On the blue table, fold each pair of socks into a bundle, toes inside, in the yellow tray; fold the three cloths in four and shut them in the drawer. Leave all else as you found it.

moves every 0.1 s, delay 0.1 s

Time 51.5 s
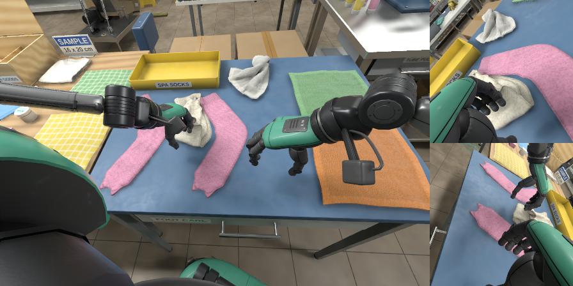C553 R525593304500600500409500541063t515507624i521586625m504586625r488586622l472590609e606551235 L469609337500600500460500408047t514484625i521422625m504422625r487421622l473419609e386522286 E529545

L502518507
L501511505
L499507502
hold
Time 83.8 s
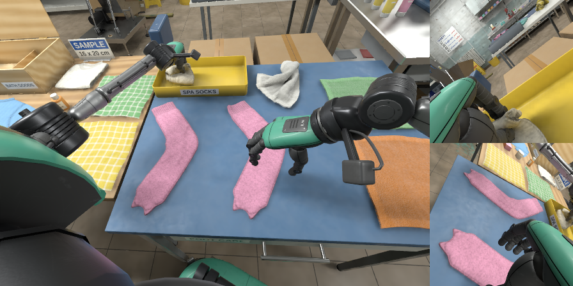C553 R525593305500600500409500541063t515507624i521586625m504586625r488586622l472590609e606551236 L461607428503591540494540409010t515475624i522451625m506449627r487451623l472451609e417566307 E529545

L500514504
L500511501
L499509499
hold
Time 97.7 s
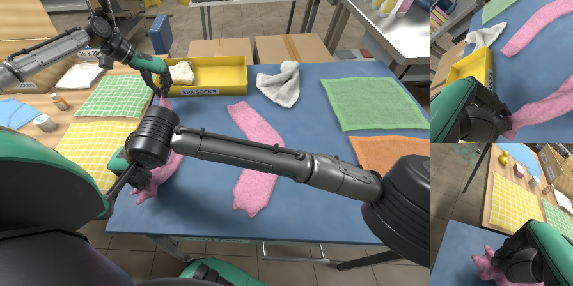C553 R453594298500600500409500541000t513550621i522546624m501553627r488547622l472549610e555555267 L451594377500600499403500475000t516461625i522446626m504450625r487453622l473451609e392542295 E529545

R510478500t507529482e515474505 L512477495
R515481499e519477502 L518481496
R520487498e523486498 L523488496
R524492498e526489496 L526492496
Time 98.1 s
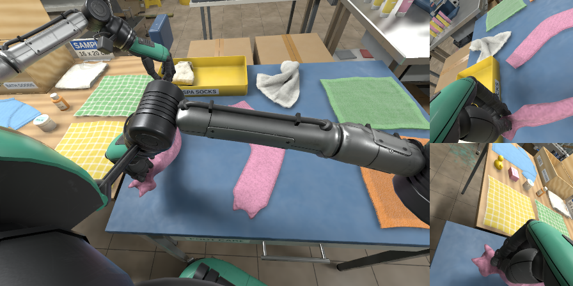C553 R458587299500600500409500541000t513550621i522546624m501553627r488547622l472549610e562545268 L458587376500600499403500475000t516461625i522446626m504450625r487453622l473451609e394544297 E529545

R526495497e527494494 L527495496
R527496497e527499492 L527496496
R527497497e527501490 L527496496
R527499497 L528497496
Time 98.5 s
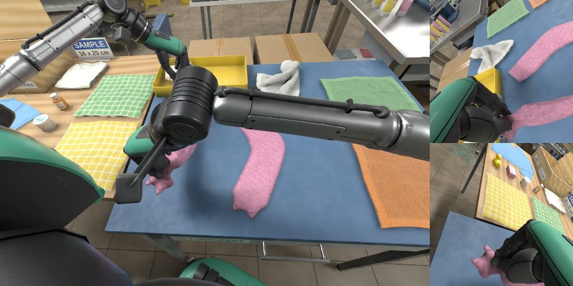C553 R470584298500600500409500541000t513550621i522546624m501553627r488547622l472549610e573542265 L471584375500600499403499475000t516461625i522446626m504450625r487453622l473451609e399548302 E529545

R527499497 L528498496501500499500
R528499497 L528499496
R528499497 L527499497
R528499497 L527499497
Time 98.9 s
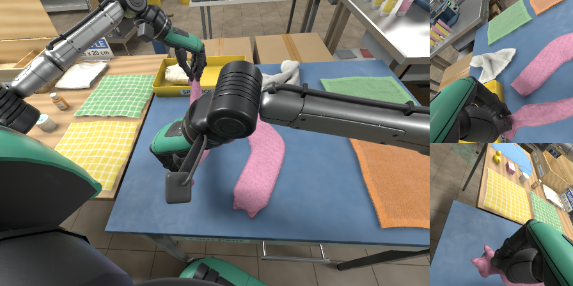C553 R483583297500600500409500541000t513550621i522546624m501553627r488547622l472549610e584543260 L483583375500600500403500475000t516461625i522446626m504450625r487453622l473451609e406552306 E529545

R527500497 L527500497
R527501497 L528500497
R527501497 L528501497
R527501498 L527501497
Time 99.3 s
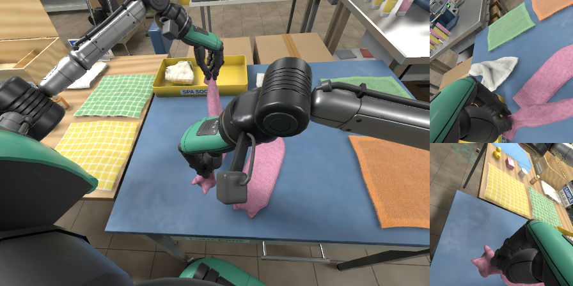C553 R495583296500600500409500541000t513550621i522546624m501553627r488547622l472549610e593544253 L496583374500600500403500475000t516461625i522446626m504450625r487453622l473451609e414555310 E529545

R527501498 L527500497
R527502498 L528501498
R527502499e517500481 L528501499
R527502499 L528502499
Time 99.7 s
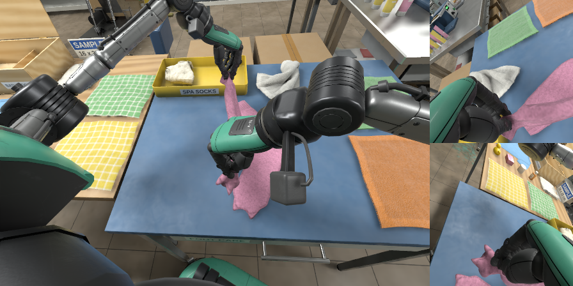C553 R507583296500600500409500541000t513550621i522546624m501553627r488547622l472549610e601544245 L508583374500600500403500475000t516461625i522446626m504450625r487453622l473451609e423557314 E529545

R527502499 L528502498
R527503499 L528503498
R527503499 L527503499
R526503499 L527503500
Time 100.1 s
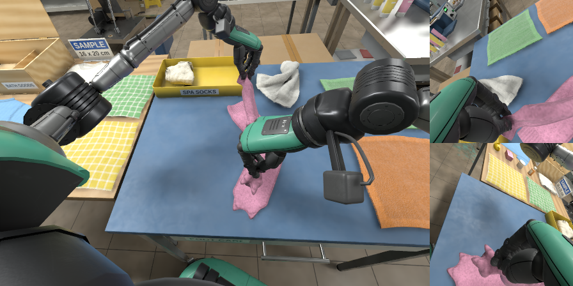C553 R519584296500600500409500541000t513550621i522546624m501553627r488547622l472549610e607545237 L520584374500600499403500475000t516461625i522446626m504450625r487453622l473451609e433558317 E529545

R526504500 L527503499e532496507
R523504500 L524503499
R519504499 L520502499
R514503499 L514502499
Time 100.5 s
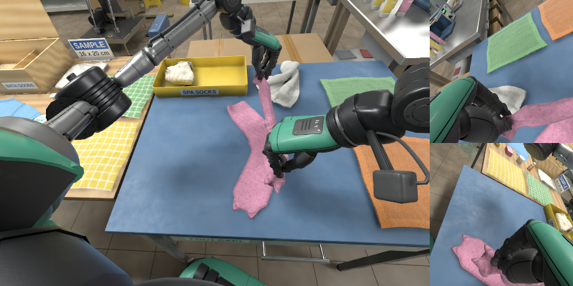C553 R528585297501600500409500541000t513550621i522546624m501553627r488547622l472549610e611545229 L530585375500600500403500475000t516461625i522446626m504450625r487453622l473451609e441557319 E529545

R509502499 L509502499
R504501499
hold
hold
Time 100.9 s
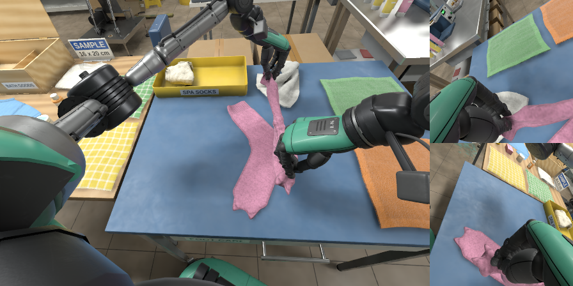C553 R532586297501600500409501541000t513550621i522546624m501553627r488547622l472549610e612546227 L534586375500600500403500475000t516461625i522446626m504450625r487453622l473451609e444557319 E529545

L499500498
hold
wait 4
R501504498 L500504499
R502507497 L500508499
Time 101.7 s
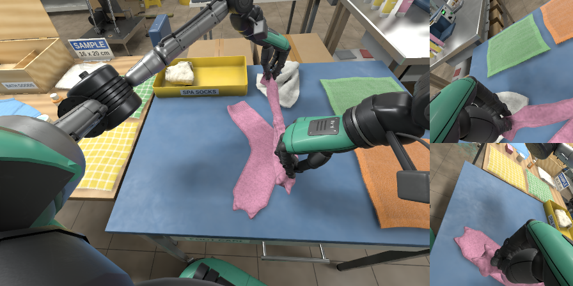C553 R532586297501600500409501541000t513550621i522546624m501553627r488547622l472549610e612546227 L534586375500600500403500475000t516461625i522446626m504450625r487453622l473451609e444557319 E529545

R503512496 L501512499
R502515496 L501516499
R501518495 L500519499
R499520496e499507500 L497521499
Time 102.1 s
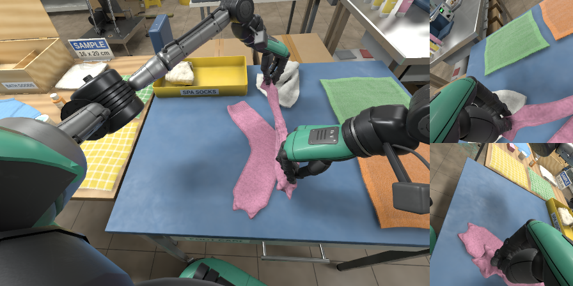C553 R533593295501600500409501541000t513550621i522546624m501553627r488547622l472549610e613548225 L535594375500600500403500475000t516461625i522446626m504450625r487453622l473451609e444559318 E529545

R494519497e497507504 L492520499
R489517499e495508508 L487518499
R485515499 L484514499
R484514499 L483514499
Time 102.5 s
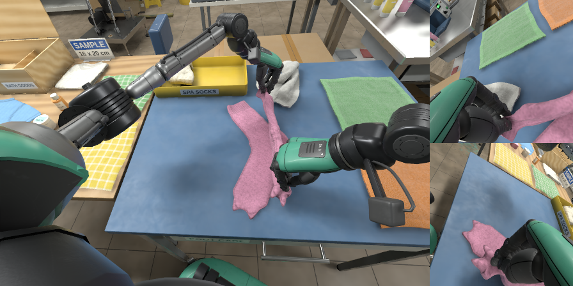C553 R530600295501600500409501541000t513551621i522546624m501553627r488547622l472549610e611551227 L530600375500600500403500475000t516461625i522446626m504450625r487453622l473451609e441562317 E529545

R484513499 L482514500
R483513498 L482514500
R483513497 L482513499
R483513497 L482512497
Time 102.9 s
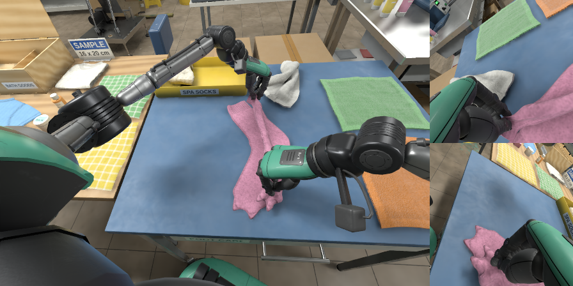C553 R522606295501600500409501541000t513551621i522546624m501553627r488547622l472549610e608554231 L522607376500600500403500475000t516461625i522446626m504450625r487453622l473451609e435564315 E529545

R483513496 L481513496
R483513495 L481512496
R484511495 L484510496
R487509495 L486508496
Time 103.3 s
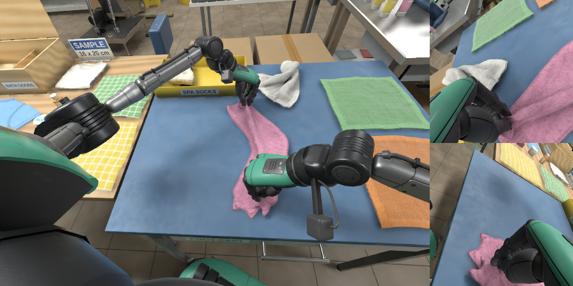C553 R515610294501600500409501541000t513551621i522546624m501553627r488547622l472549610e605557234 L515611375500600500403500475000t516461625i522446626m504450625r487453622l473451609e429566312 E529545

R490507495 L489505496
R493505496 L492504497
hold
L498501498
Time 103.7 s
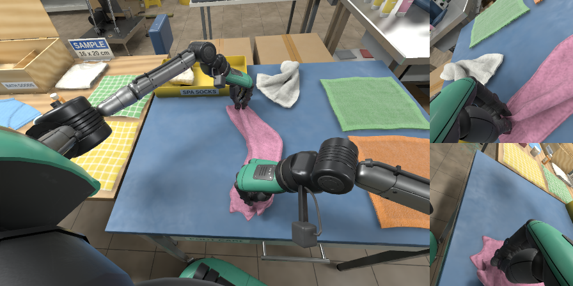C553 R513612293501600500409501541000t513551621i522546624m501553627r488547622l472549610e604559235 L513613374500600500403500475000t516461625i522446626m504450625r487453622l473451609e426566311 E529545

R499501499
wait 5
R497501498 L498500499
R494501497 L497500499
R492501496 L496500499
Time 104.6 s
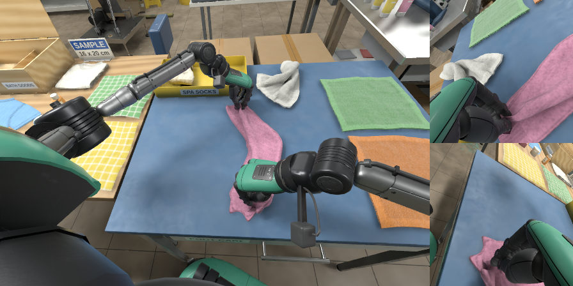C553 R512612293501600500409501541000t513551621i522546624m501553627r488547622l472549610e603559236 L512613374500600500403500475000t516461625i522446626m504450625r487453622l473451609e426566311 E529545

R492501496 L495500498
R493501496 L495500498
R493501497 L496501499
R495501497
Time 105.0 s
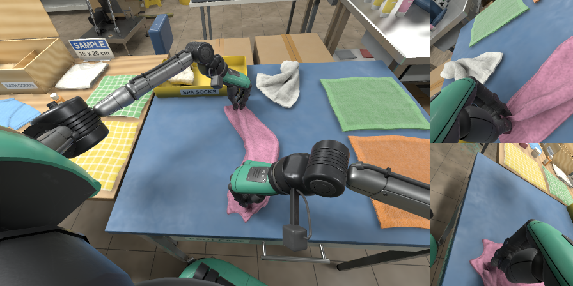C553 R509612292501600500409501541000t513551621i522546624m501553627r488547622l472549610e602560237 L511613374500600500403500475000t516461625i522446626m504450625r487453622l473451609e424566311 E529545

hold
hold
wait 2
Rt506524486i498487493m504488493r499502500l499503500 Lt504464481i497520490m501509495r500498500l499497500
Rt504502497i500504500m503501497r499510501l497512501 Lt501485493i499504497m500495499r500492500l498489501
